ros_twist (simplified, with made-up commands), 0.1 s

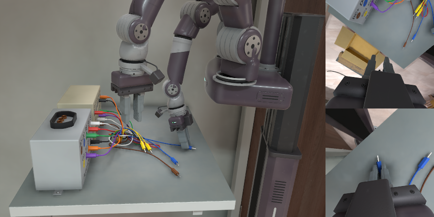R 201 78 16, -30 7 -95, 23 97 0, 12. L 326 394 237, 3 -4 -100, -72 -69 1, 25. Base. Camera 131 1083 524, 15 -93 -34, -98 -17 4

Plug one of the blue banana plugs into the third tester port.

right_twist: {linear: {x: 0.000, y: 0.000, z: 0.000}, angular: {x: 0.00, y: 0.00, z: 0.00}}
right_gripper: {position: 0.000}
left_twist: {linear: {x: 0.000, y: -0.003, z: 0.001}, angular: {x: 0.00, y: 0.00, z: 0.00}}
left_gripper: {position: 0.025}
cmd_vel: {linear: {x: 0.000, y: 0.000}, angular: {z: 0.00}}
